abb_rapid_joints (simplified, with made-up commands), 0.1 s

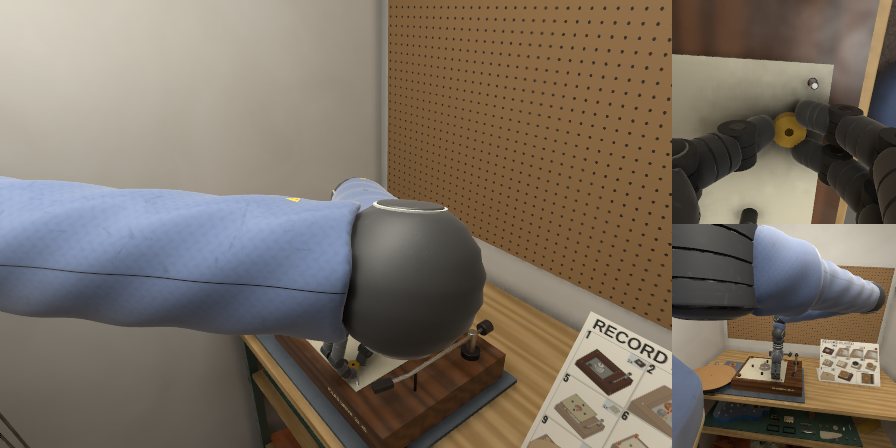R joints 84 61 -104 108 -73 -8 -29, 659 -428 112, 0 0 -100, -96 27 0, 12, tips 0 -17 176, 15 17 177, -15 16 178. Torso joints 891. Base. Camera 121 -862 796, 67 58 -47, 63 -77 -5
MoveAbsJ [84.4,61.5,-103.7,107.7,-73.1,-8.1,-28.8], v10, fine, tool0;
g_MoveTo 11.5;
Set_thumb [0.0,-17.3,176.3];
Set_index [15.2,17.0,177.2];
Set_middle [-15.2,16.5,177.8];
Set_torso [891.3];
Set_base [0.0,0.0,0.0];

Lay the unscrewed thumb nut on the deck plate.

g_MoveTo 0.0;
Set_thumb [0.0,-10.8,173.8];
Set_index [15.2,12.6,175.7];
Set_middle [-15.2,12.0,175.8];
